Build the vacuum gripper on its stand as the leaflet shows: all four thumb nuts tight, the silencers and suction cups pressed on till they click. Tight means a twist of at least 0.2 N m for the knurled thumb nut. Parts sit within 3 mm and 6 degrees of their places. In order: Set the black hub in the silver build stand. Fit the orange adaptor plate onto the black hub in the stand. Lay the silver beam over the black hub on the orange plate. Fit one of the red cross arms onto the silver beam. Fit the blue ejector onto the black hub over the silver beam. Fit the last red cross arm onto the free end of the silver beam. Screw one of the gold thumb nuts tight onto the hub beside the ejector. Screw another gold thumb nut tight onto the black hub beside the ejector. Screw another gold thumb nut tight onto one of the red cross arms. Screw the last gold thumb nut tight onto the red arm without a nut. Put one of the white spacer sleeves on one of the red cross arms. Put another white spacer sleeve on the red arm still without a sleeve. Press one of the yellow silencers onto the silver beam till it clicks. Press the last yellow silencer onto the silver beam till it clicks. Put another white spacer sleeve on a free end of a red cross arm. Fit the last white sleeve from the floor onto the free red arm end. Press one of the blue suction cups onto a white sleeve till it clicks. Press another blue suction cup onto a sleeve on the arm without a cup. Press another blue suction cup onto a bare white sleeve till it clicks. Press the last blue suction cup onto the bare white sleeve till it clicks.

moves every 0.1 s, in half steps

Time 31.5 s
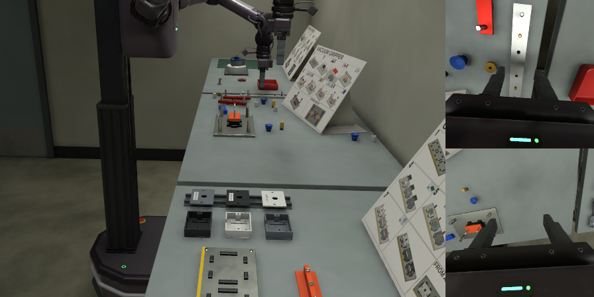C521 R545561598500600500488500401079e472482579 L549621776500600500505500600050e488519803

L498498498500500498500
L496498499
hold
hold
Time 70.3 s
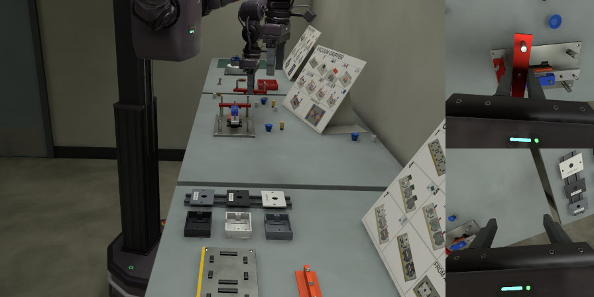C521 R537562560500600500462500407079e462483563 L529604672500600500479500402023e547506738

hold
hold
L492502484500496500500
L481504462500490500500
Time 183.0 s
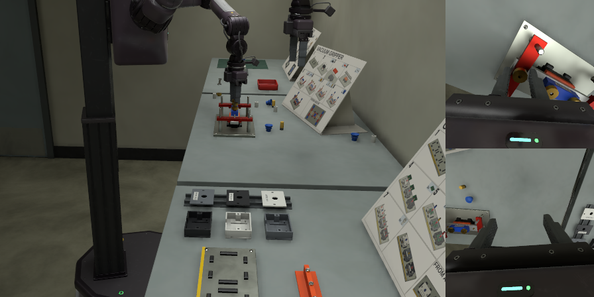C521 R557562594500600500514500401079e492483558 L515618685500600500548500412031e486520747

L498498500500394500500e502504496
L496500500500392500500e502500496
L496500502500392500500
L498498502500394500500e502498496
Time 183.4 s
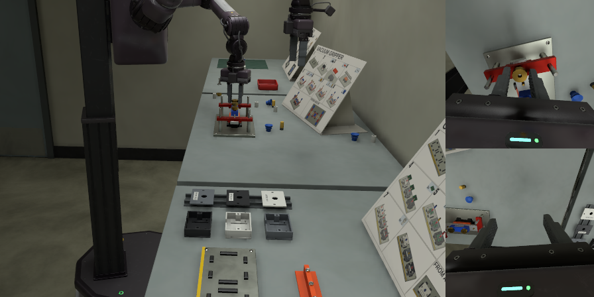C521 R557561594500600500514500401079e492482558 L515618685500600500597500476031e486521747

L498500502500392500500e502496496
L498498502500392500500e502498494
L496498502498392500500e500500498
L498498502498392500500e500504498
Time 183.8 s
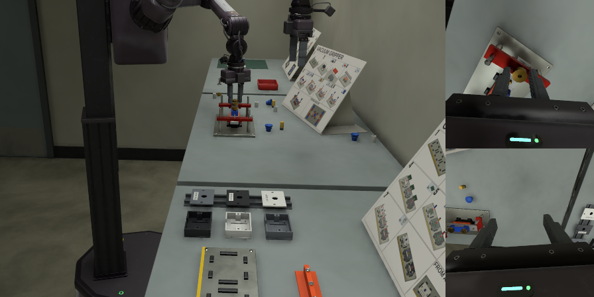C521 R557562594500600500514500401079e492482558 L515618685500600500584500555031e486520747

L498500502500392500500e502500496
L498498500500392500500
L498498500500400500469e500516504
L496500502500432502500
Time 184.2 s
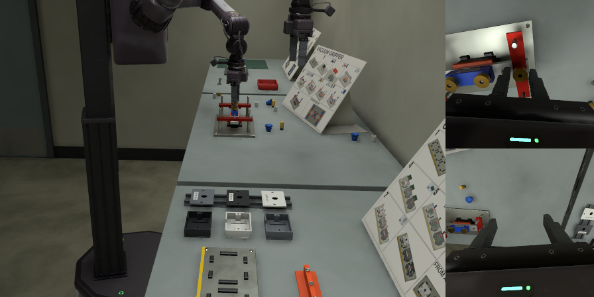C521 R557562594500600500514500401079e492483558 L515618685500600500518500598031e486522747

L498498502498470500500
L498498502498490500500
L496500502500498500500
hold
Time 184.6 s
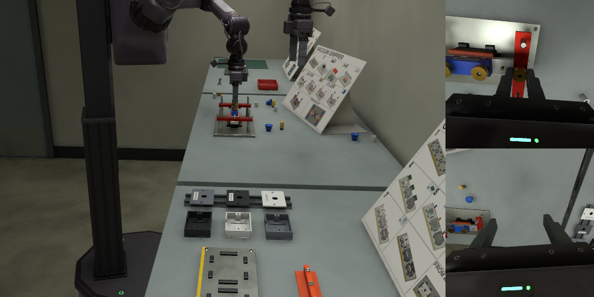C521 R557561594500600500514500401079e492483558 L515618685500600500504500600022e486522747

hold
hold
hold
L496500502500516500500
L496502502500538500500
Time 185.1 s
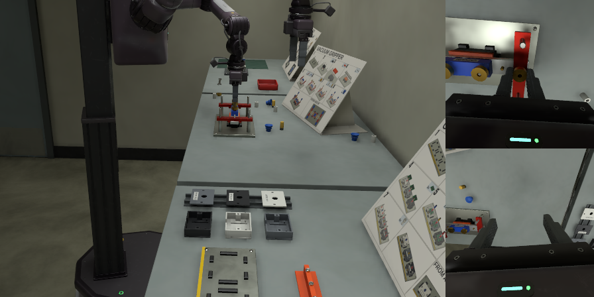C521 R557562594500600500514500401079e492483558 L515618685500600500509500600022e486522747

L496502502500568500500
L496502502500594500500e505476488
L498500502500604498500
L498500502500608498500
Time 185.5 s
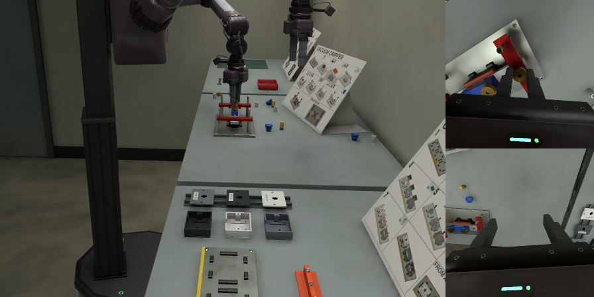C521 R557561594500600500514500401079e492482558 L515618685500600499567501574022e486518746

L498500502500608498500e503474486
L498500502500608498500
L498500502500606498500
L498500502500606498500e503472482
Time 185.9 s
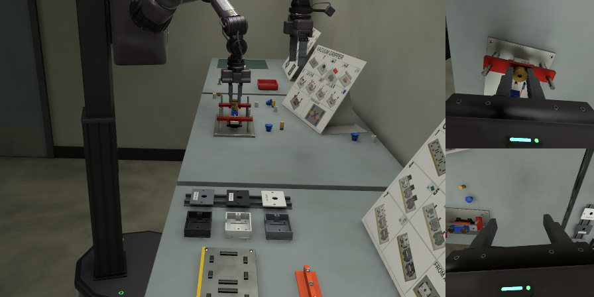C521 R557562594500600500514500401079e492483558 L515618685500600500600501501022e486512743

L498500502500608498500
L498500502500608498500
L498500502500606498500e501472480
L498500502500606498500
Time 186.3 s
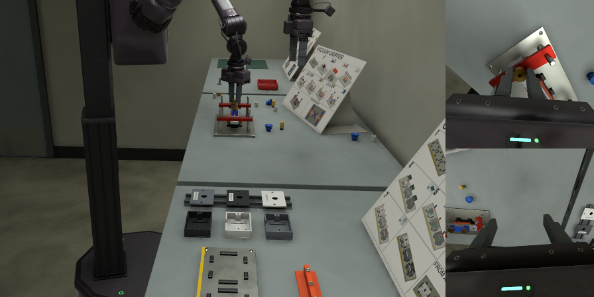C521 R557561594500600500514500401079e492483558 L514618685500600500569500428022e487505739

L498500502500608498500
L500500502500608498500
L500500500498608500500e501490488
L498500500498606500500
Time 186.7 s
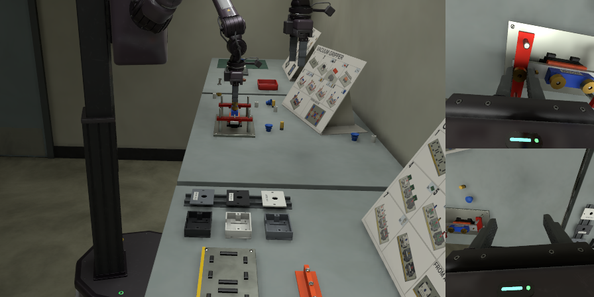C521 R557562594500600500514500401079e492483558 L515618685499600500494500400022e487501736

L498500500498608498500e500498498
L498500500498608498500e502508506
L498500500498606500500e502506502
L498500500500606500500e502508502
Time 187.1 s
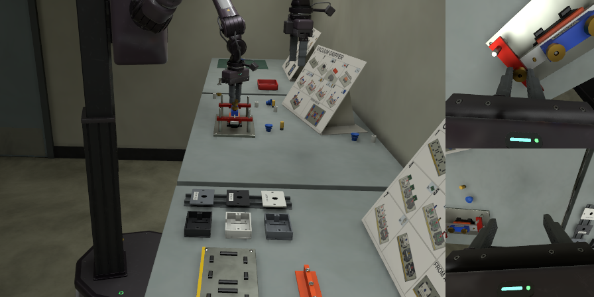C521 R557561594500600500514500401079e492483558 L515618685500600500423500437022e487500735

L498500500500606500500e502506500
L498500500498606500500e502504500
L498500500498608500500e502504502
L498500500500608500500e502502498
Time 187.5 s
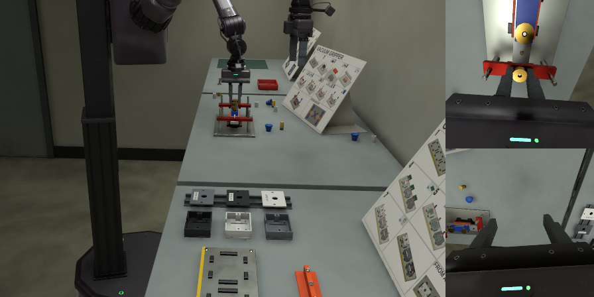C521 R557561594500600500514500401079e492482558 L515618685500600500401500514022e487500736

L496500500500608500500
L496500500500598500510
L496500500500554500509
L496500500500502500500
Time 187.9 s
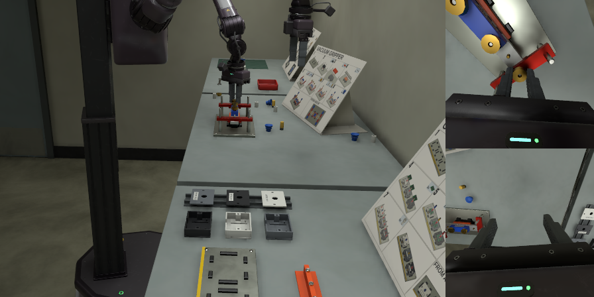C521 R557562594500600500514500401079e492483558 L515618685500600500429500571022e486497733

L496500500498448500500
L498500502500408500500
L498498504500394500500
L498498502500392500500
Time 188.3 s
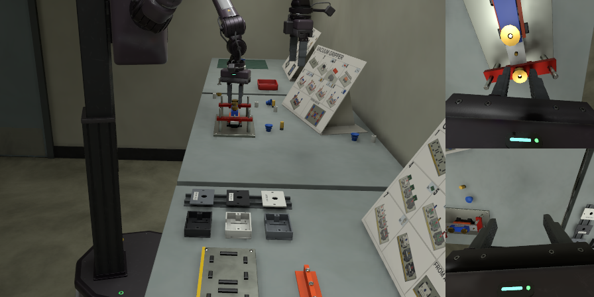C521 R557561594500600500513500401079e492483558 L515618685500600500402500521031e487503737

L498500502500392500500e501526518
L498500502500392500500
L498498500500392500500
L498498502500392500500
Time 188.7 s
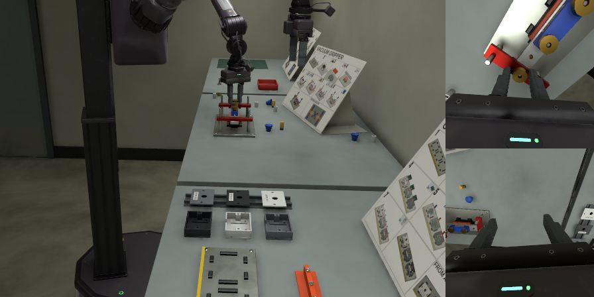C521 R557562594500600500514500401079e492483558 L515618685500600500419500442031e487509741

L498500502500392500500
L498500502500392500500
L498500502500394500500e499522510
L498498502500392500500
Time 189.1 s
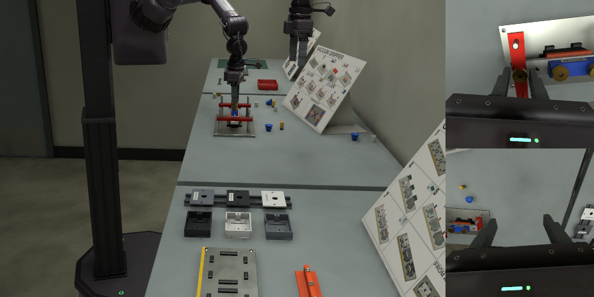C521 R557562594500600500514500401079e492483558 L515618685500600500488500401031e486515745

L496498500500392500500
L496500500500392500500
L498500502500394500500e500520504
L498498502500394500500e502498494
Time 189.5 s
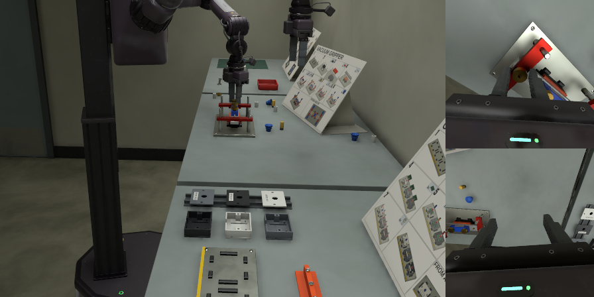C521 R557561594500600500514500401079e492483558 L515618685500600500565500424031e486521747

L498498502500392500500
L498498500500392500500e502500496
L498500502500392500500e502500496
L498500502500394500500e502498496
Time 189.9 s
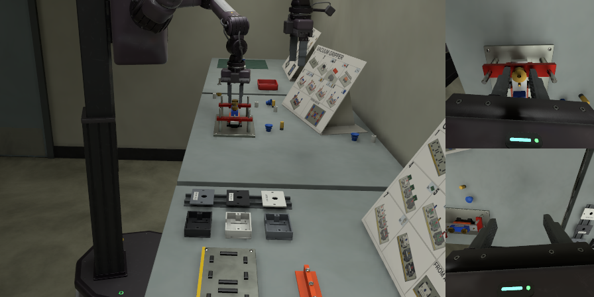C521 R557561594500600500514500401079e492482558 L515618685500600500600500496031e486520747

L496500502500392500500e502498494
L496498500500392500500e502502496
L496498500498392500500e500500500
L498498502498392500500
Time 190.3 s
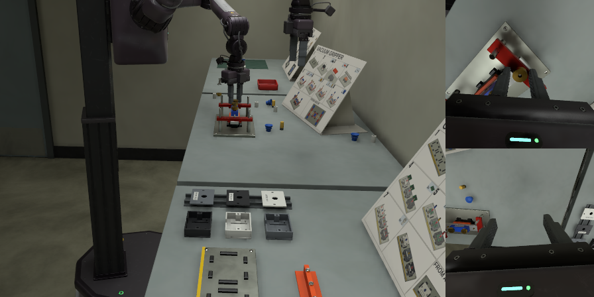C521 R557561594500600500514500401079e492482558 L515618685500600500570500571031e486520747

L498500502500392500500e500520502
L498500502500400502469
L498498500500434500500
L498498502500468500500
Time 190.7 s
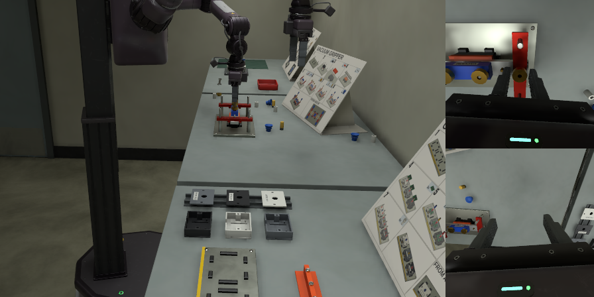C521 R557562594500600500514500401079e492483558 L515618685500600500509500600026e486524747

L498498502
hold
hold
hold
hold
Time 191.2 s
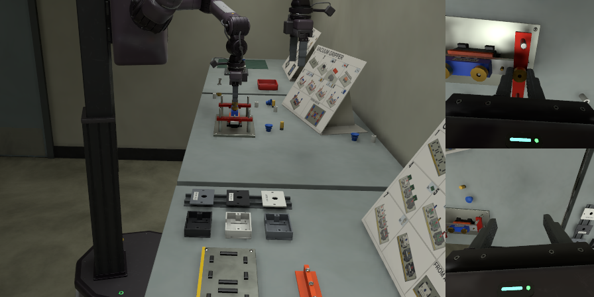C521 R557562594500600500514500401079e492483558 L515618685500600500504500600022e486524748

L498500502500516500500
L498500502500538500500
L498500502500568500500e502482496
L498500502500594500500
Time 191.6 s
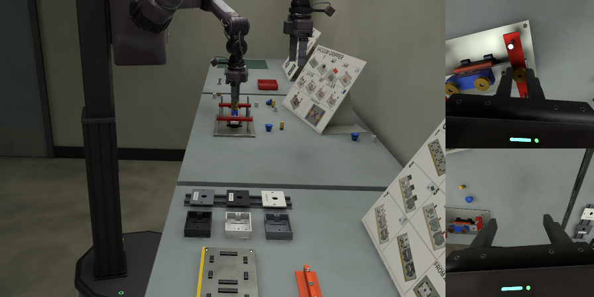C521 R557562594500600500514500401079e492483558 L515618685500600500542500591022e486522747

L496500502500604500500e505474488
L496500502500606500500
L496500502500608500500
L498500502500608500500e503474488
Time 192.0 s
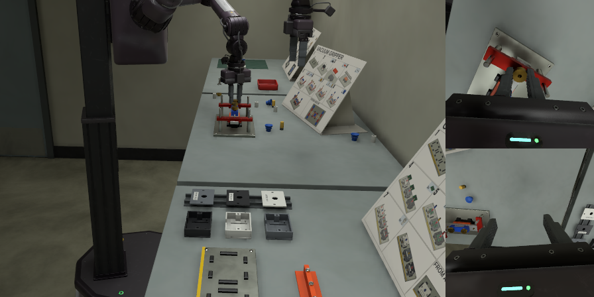C521 R557562594500600500514500401079e492482558 L515618685500600500595500531022e486517745

L498500502500606500500
L498500502500606498500
L498500502500608498500e503474482
L498500502500608500500
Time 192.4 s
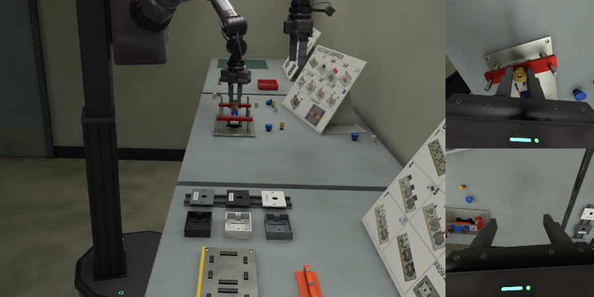C521 R557561594500600500514500401079e492483558 L515618685500600500588500452022e487511742

L498500502500606500500e501470482
L498500502500606498500
L498500502500608498500
L498500502500608500500e501472476
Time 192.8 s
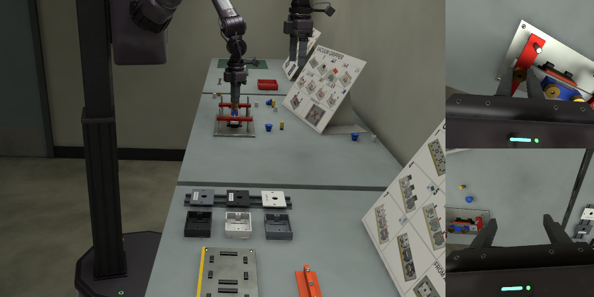C521 R557562594500600500514500401079e492483558 L515618685500600500524500403022e487504739

L498500500500606500500
L498500500500606498500e501488488
L498500500500608500500e500496498
L498500500500608500500e502502498
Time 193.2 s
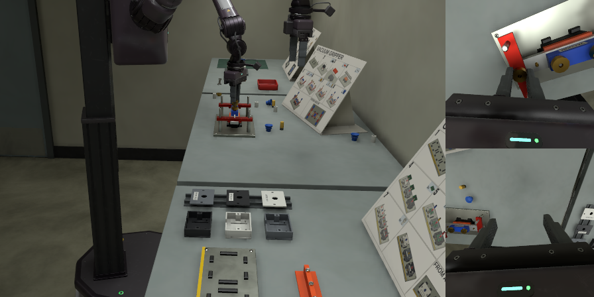C521 R557562594500600500514500401079e492483558 L515618685500600500445500416022e487500735

L498500500500606500500e502506502
L498500500500606500500e502502500
L498498500500608500500e502504502
L498498500500608500500e500500502
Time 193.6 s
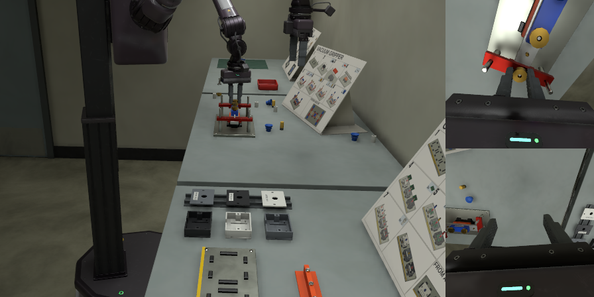C521 R557562594500600500514500401079e492482558 L515618685500600500401500483022e487501736

L498500500498606500500e500502500
L498498500500606500500e502506500
L496498500500608500500e502502498
L496500500498598500510
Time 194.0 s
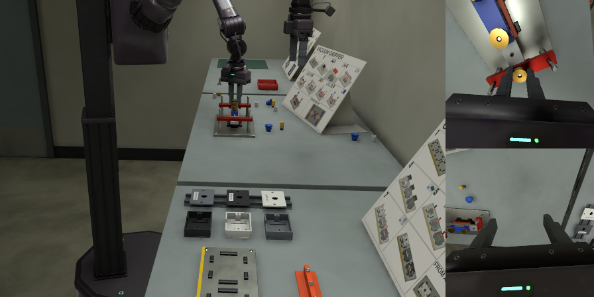C521 R557561594500600500514500401079e492483558 L515618685500600500420500560022e487501736

L498498500500554500509
L498498500500502500500
L498500502500448500500
L498498502500408500500
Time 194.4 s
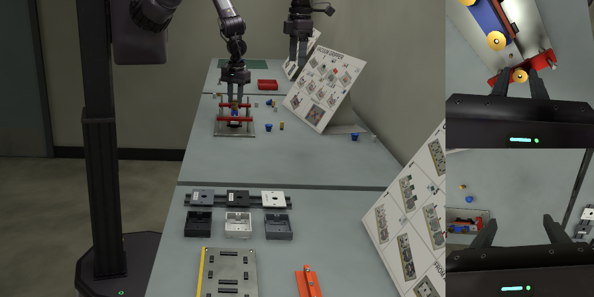C521 R557562594500600500514500401079e492483558 L515618685500600500413500550031e487501736

L498498502500392500500
L498500502500392500500
L498500502500394500500
L496500502500394500500e501526512
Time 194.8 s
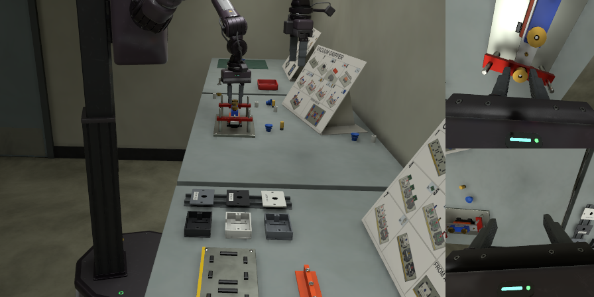C521 R557562594500600500514500401079e492483558 L515618685500600500405500470031e487508741

L496498502500392500500
L498498500500392498500
L498500502500392500500
L498500502500392500500
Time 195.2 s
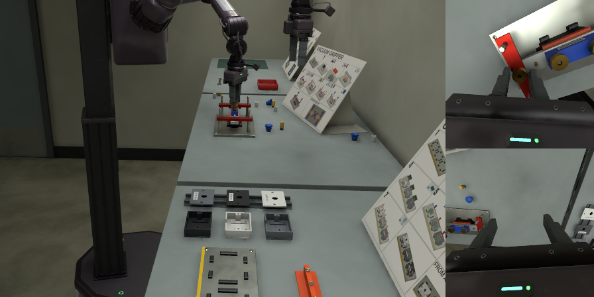C521 R557562594500600500514500401079e492483558 L515618685500600500458500409031e487514744

L498498502500392500500
L498498502500394500500e500522506
L498500502500394500500
L496500500500392500500e500518504
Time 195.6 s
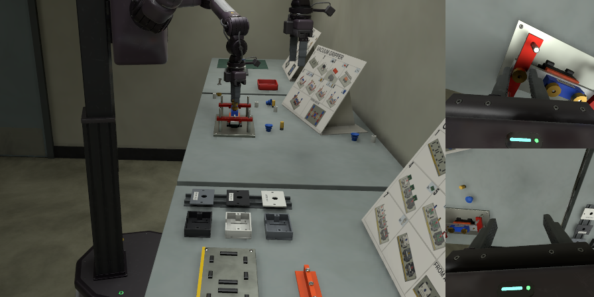C521 R557562594500600500514500401079e492483558 L515618685500600500538500408031e486520746

L496500502500392500500e502502496
L498498500500392500500
L498498500500392500500e502498496
L496500502500392500500
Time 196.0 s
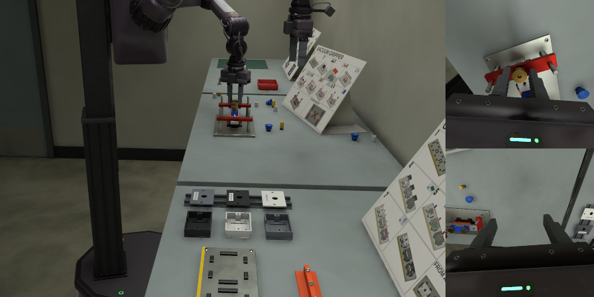C521 R557562594500600500514500401079e492482558 L515618685500600500594500466031e486520746

L498498502500394500500e500496500
L496500502500394502500e502496496
L498498502500392500500e502502496
L498498500500392500500e502500496
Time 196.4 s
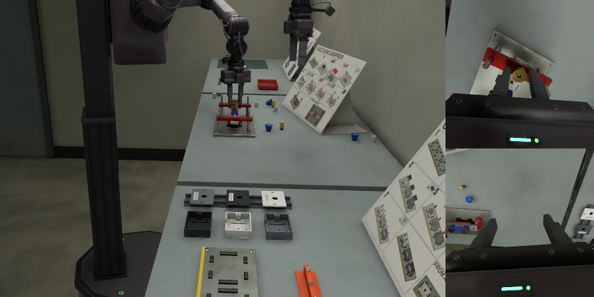C521 R557561594500600500514500401079e492482558 L515618685500600500589500546031e486520746

L498500502500392500500e500504502
L498498502500392500500e500496500
L496498502498392500500e500500498
L498498500500400500469
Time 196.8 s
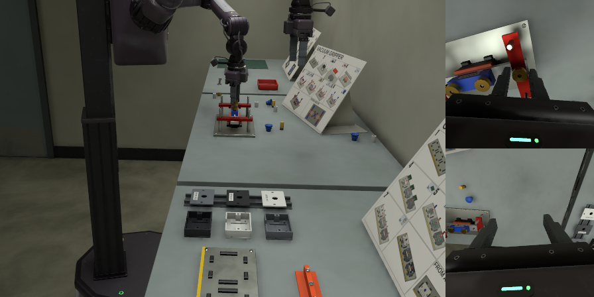C521 R557561594500600500514500401079e492483558 L515618685500600500527500596031e486520747

L498500502500432500500
L498500502500468500500
hold
hold
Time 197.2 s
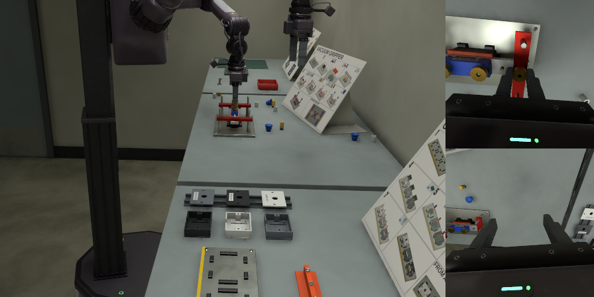C521 R557562594500600500514500401079e492483558 L515618685500600500504500600022e486522747

hold
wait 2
L496500502500516500500
L496500502500538500500
L496500502500568500500e502484494
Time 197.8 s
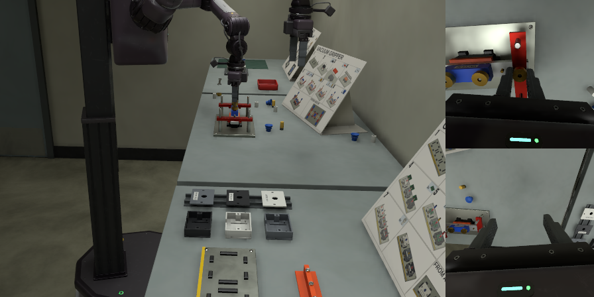C521 R557562594500600500514500401079e492483558 L515618685500600500525500597022e486522747

L496500502500594500500
L496500502500604500500e505476486
L496500502500606500500
L498500502500608500500e503472488
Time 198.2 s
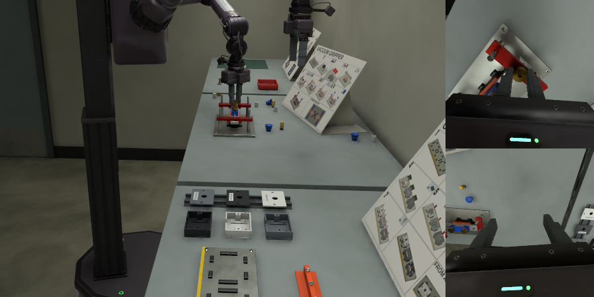C521 R557562594500600500514500401079e492482558 L515618685500600500586500550022e487516745

L498500502500608500500
L498500502500606498500
L498500502500606498500e503474482
L498500502500608500500
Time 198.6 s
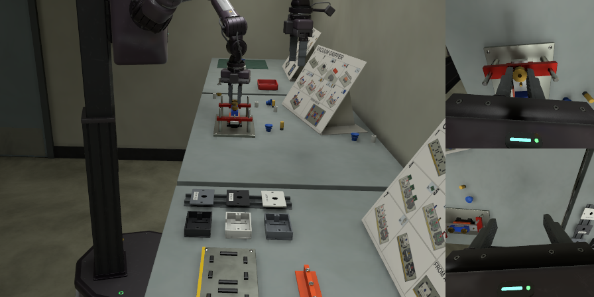C521 R557561594500600500514500401079e492483558 L514618685500600500596500471022e487510742

L498500502500608500500e501470480
L498500502500606498500
L500500502500606498500
L500500502500606500500e501472476
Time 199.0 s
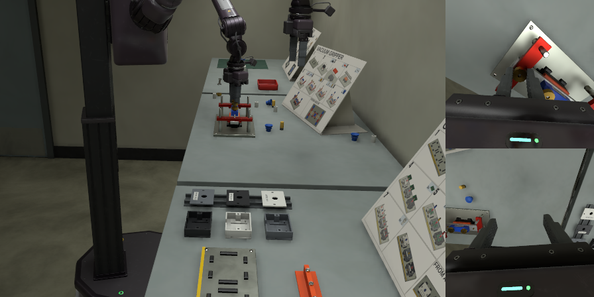C521 R557561594500600500514500401079e492483558 L515618685500600500544500410022e487504738

L500500502500606498500
L498500502500608498500e501490490
L498500500500608500500e502504500
L498500500500606500500e502502500
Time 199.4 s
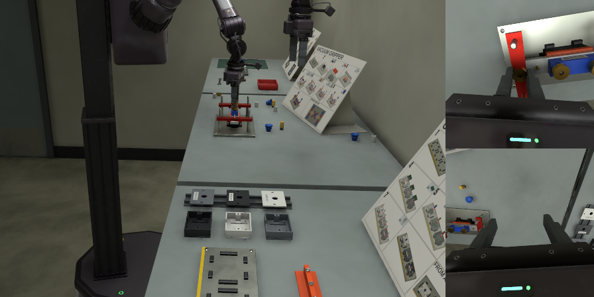C521 R557562594500600500514500401079e492483558 L515618685500600500464500407022e487501735

L498500500498608500500e502506500
L498500500500608500500e502504500
L498500500500606500500e502504500
L498500500498606500500e502508500
